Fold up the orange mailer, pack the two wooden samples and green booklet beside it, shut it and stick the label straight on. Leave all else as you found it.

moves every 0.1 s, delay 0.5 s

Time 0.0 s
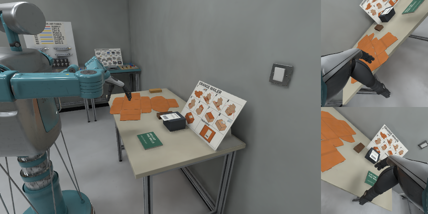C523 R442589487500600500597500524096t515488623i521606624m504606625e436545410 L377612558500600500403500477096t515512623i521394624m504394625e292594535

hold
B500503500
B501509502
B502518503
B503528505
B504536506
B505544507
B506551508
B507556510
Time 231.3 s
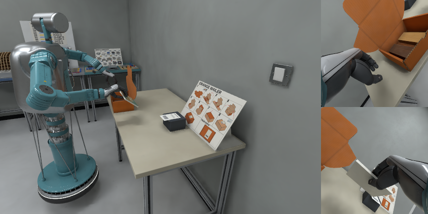C523 R440600531569563536556422528003t515537624i521555625m504554625e373574435 L393612631509600501401509492024t515472624i521434626m504433626e314558682

R475498552500504500500e494537560
R476498552500504500500e492531563
R478498553500504499500e491525564
R481500554500504499500e491518564
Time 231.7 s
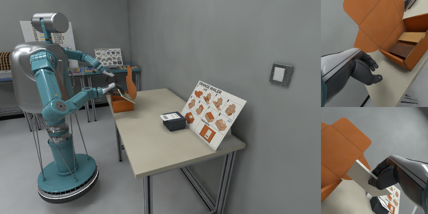C523 R431602550572560535554420525002t515537624i521555625m504554625e373596453 L393612631509600501401509492024t515472624i521434626m504433626e314558682

R483500551500503500500e496508559
R487500541500502500500i499490497m501489494e499502546
R491500528500501499500
R496500514
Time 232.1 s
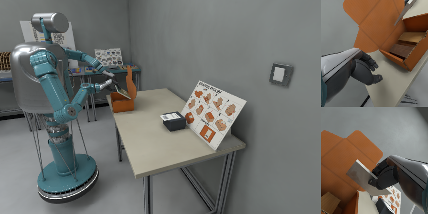C523 R420601574575559530555419521003t515537624i522555624m504554625e370610480 L393612631509600501401509492024t515472624i521434626m504433626e314558682

R499500504500500500500
hold
hold
hold
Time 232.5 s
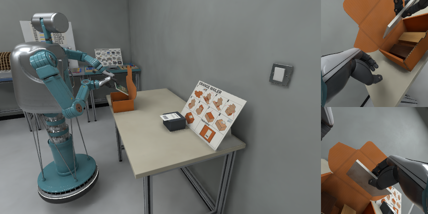C523 R415601590576559527555419519003t515537624i522555625m503554625e368612499 L393612631509600501401509492024t515472624i521434626m504433626e314558682

hold
R501511499500498499500t499514496i499492497
R503523499500496499500t499511497i499494498m502491495
R504533499500495501500t499510497i499495498m501492496
R505536500499496503500t499509497m501493496e502499490
R505532501498498506500t499508497m500494497e502499496
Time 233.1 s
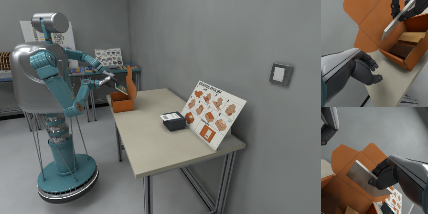C523 R415601590576559527555419519003t515537624i522555625m503554625e368612501 L393612631509600501401509492024t515472624i521434626m504433626e314558682

R507525502496499509500i500496498
R507518502495500512500t499507498
R506512502494500513500m501495498
R503509501494500513500i500497499
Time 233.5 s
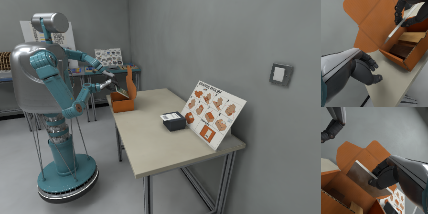C523 R417611590574559531555419522003t514536624i521555625m504554625e368612496 L393612631509600501401509492024t515472624i521434626m504433626e314558682

R500508501495500513500
R500508500495500513500m500496498
R500508500494500513500
R500510500494500513500e506497507
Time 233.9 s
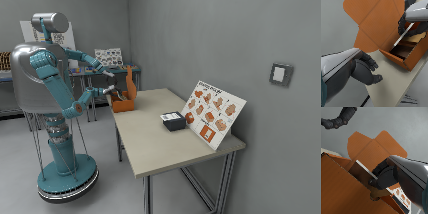C523 R419622591563572527567431528004t514535624i521555625m504554625e369612497 L393612631509600501401509492024t515472624i521434626m504433626e314558682

R499512500494500514500e506497507
R500513499494500513500t501513497i500499500e505498507
R500513499495500511500
R501511499497500508500t502519496i499495499m500493499
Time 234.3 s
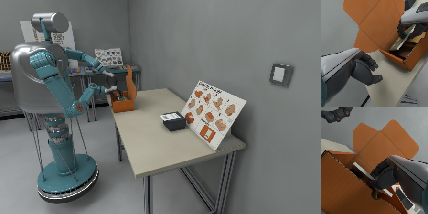C523 R419625591549584521577446533008t514532625i521555625m504555625e369611500 L393612631509600501401509492024t515472624i521434626m504433626e314558682

hold
R501507499t501519495i499495498m500493498
R501506499498501503500
R501506499
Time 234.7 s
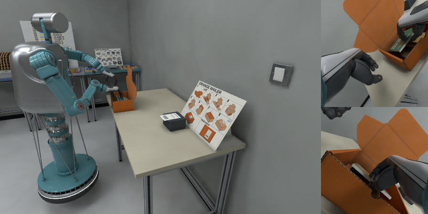C523 R418628590538591517584459536018t514525626i522556625m504559626e371611502 L393612631509600501401509492024t515472624i521434626m504433626e314558682

hold
Rt501517497i500498499m501496499
R501506499498500504500t501505499i500510501m501508501
R502505499498500505500t500491498i500519500m500517500
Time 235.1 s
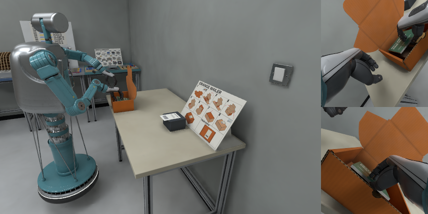C523 R418629591535592516585462537020t515523626i521557625m503559626e371611503 L393612631509600501401509492024t515472624i521434626m504433626e314558682

R502503500498501505500t500486498i500521500m500521499
R502499501498501505500t500483498i500519499m500518498
Rt500490499m500510499
R501497500499500503500t500497500i500505500
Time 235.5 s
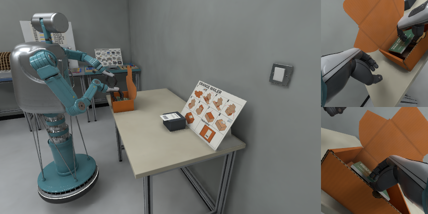C523 R418629590534593515585463537021t515523626i521558625m504560626e371610503 L393612631509600501401509492024t515472624i521434626m504433626e314558682

R502493500498500505500
R502485501498500506500
R501477501498500505500t500501500
R500471500498500504500
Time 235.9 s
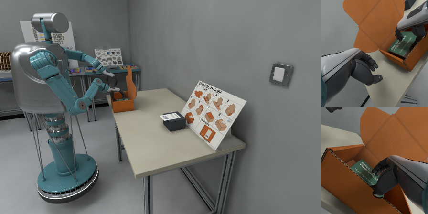C523 R418630590528595512588470537060t515509624i521583625m504584625e372610505 L393612631509600501401509492024t515472624i521434626m504433626e314558682

R499469500
R499472500e511492509
R499477499
R499484499
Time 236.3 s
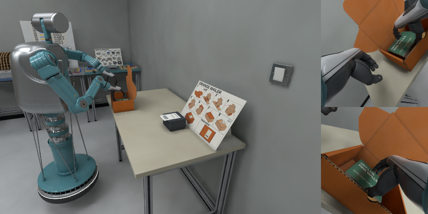C523 R418625590521597509590477538061t515509624i521584626m504585625e375608508 L393612631509600501401509492024t515472624i521434626m504433626e314558682

R499493500
hold
hold
R501501500500497500500t500503500i500498500m500497500 L503499503496500499500
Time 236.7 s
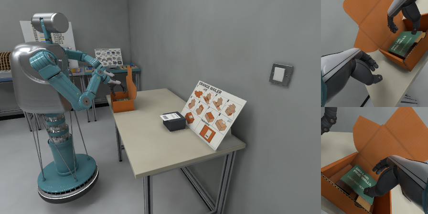C523 R418613590519598509590479538060t515509624i521584626m504585625e379605512 L393612631509600501401509492024t515472624i521434626m504433626e314558682

R501503499500495499500t500509500i500492500m500492500 L506498506491499499500
R502504499501494499500t500512500i500489500m500488500 L510497510486499499500
R502505499501494499500t500511500i500488500m500488500 L513496513482499498500
R502505498500494500500t500510500i500489500m500489500 L514496515480498497500
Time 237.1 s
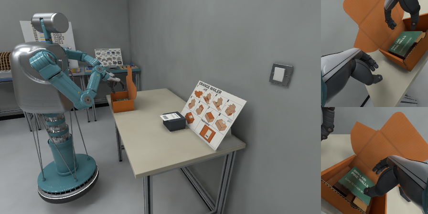C523 R418611590519598508590479538060t515509624i521584626m504585625e379605513 L393612631509600501401509492024t515472624i521434626m504433626e314558682

R501505498500494500500t500504500i500494500m500496500 L513496515480498497500
R502504499501494499500t500503500i500496500m500497500 L514496515480498498500
R502504499501494499500t500499500m501500500 L514496515480498498500
R502505499501494499500t500505499i500495499m500498500 L514497514480498497500
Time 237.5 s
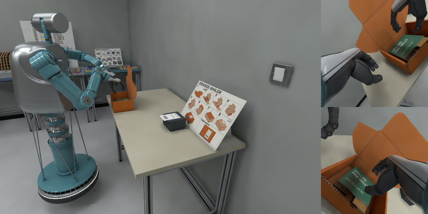C523 R418612590519598510587478544042t515519624i521576626m504575625e380605509 L396611633510599487401509490024t515472624i521434626m504433626e309556683

R502505499501493500500t500502500i500499500 L514497514480498497500
R502504498501494500500t500504499i500498499m500499500 L514498514480498498500
R502504498500494499500t501509498i500495498m500497499 L514498514480498498500
R501505499500494499500t500500501i500502500m500500501 L514498513480498498500
